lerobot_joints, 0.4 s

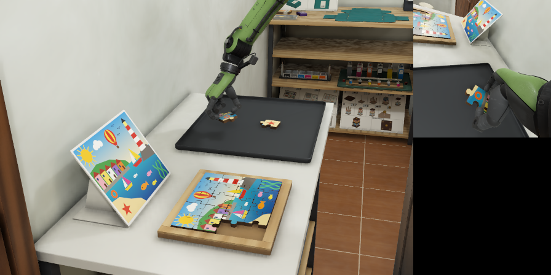R joints -59 67 53 28 98, 95 -658 57, -7 20 -98, 85 -49 -17, 28, tips 17 18 107, 16 76 108, 7 45 63, -10 43 56. Torso joints 854. Base. Camera 1347 46 623, -78 -48 -40, -52 86 -3
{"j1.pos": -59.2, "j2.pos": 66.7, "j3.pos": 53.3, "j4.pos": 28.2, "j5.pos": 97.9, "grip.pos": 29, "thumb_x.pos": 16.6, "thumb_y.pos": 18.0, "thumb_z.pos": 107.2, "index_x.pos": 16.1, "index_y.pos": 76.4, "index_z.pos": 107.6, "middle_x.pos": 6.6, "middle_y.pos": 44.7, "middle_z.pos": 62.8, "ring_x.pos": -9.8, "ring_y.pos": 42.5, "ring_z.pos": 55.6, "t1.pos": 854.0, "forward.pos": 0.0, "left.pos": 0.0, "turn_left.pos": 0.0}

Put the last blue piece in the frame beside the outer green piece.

{"j1.pos": -59.2, "j2.pos": 66.8, "j3.pos": 53.5, "j4.pos": 28.0, "j5.pos": 98.0, "grip.pos": 13, "thumb_x.pos": 16.7, "thumb_y.pos": 26.3, "thumb_z.pos": 105.0, "index_x.pos": 17.3, "index_y.pos": 67.0, "index_z.pos": 104.7, "middle_x.pos": 6.6, "middle_y.pos": 44.8, "middle_z.pos": 62.7, "ring_x.pos": -9.8, "ring_y.pos": 42.6, "ring_z.pos": 55.5, "t1.pos": 854.0, "forward.pos": 0.0, "left.pos": 0.0, "turn_left.pos": 2.5}
